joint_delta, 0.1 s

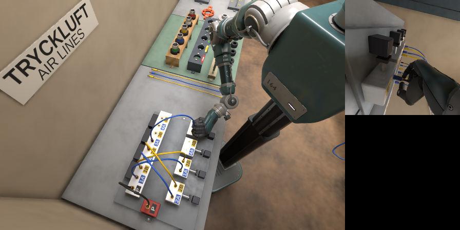R joints -20 49 -67 113 -90 -59 45, 254 -127 86, 82 -38 -43, 46 88 11, 2, tips 17 35 105, 18 61 107, 6 43 70, -10 41 64, -22 40 57. Torso joints 907. Base. Camera 476 132 821, -20 -43 -88, -92 40 2

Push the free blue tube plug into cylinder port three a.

R493501499509497493487507t500495501i499504501m500500502r500500502l500500502 B500500500
